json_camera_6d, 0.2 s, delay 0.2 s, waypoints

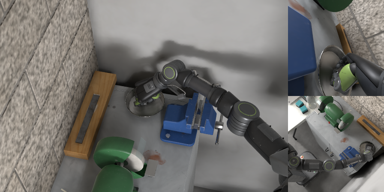R 3 25 1858, -5 39 92, -94 29 -17, 8, tips 18 33 98, 22 64 97, 6 50 65, -12 47 58, -25 45 54. Camera 2421, -3 -60 -80
{"arm": {"position": [0.003, 0.025, 1.858], "rotation": [0.336, 0.875, -0.349, -0.941, 0.293, -0.171], "gripper": 0.008, "thumb": [0.018, 0.033, 0.098], "index": [0.022, 0.064, 0.097], "middle": [0.006, 0.050, 0.065], "ring": [-0.012, 0.047, 0.058], "little": [-0.025, 0.045, 0.054]}}

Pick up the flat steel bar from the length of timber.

{"arm": {"position": [-0.006, 0.009, 1.837], "rotation": [0.343, 0.874, -0.343, -0.938, 0.297, -0.180], "gripper": 0.022, "thumb": [0.018, 0.021, 0.097], "index": [0.020, 0.078, 0.097], "middle": [0.006, 0.050, 0.069], "ring": [-0.012, 0.047, 0.060], "little": [-0.025, 0.045, 0.054]}}
